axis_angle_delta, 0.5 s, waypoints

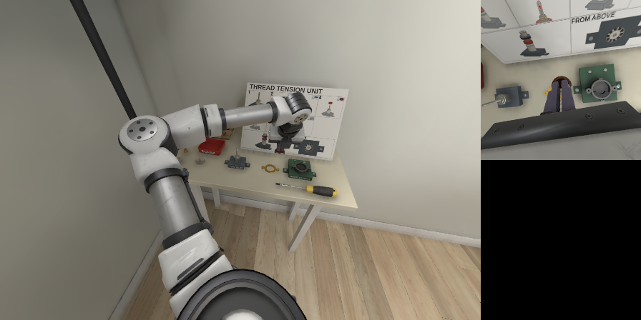R 762 -147 102, 41 -4 -91, -9 -100 0, 5. Base. Head 1 42. Camera 253 2 496, 74 2 -67, 2 -100 0

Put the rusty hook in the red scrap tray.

position: 7.1 17.4 -1.2; rotation: 0.02 0.02 1.00 10.6; gripper: 0.0
base: 0.0 0.0 0.0
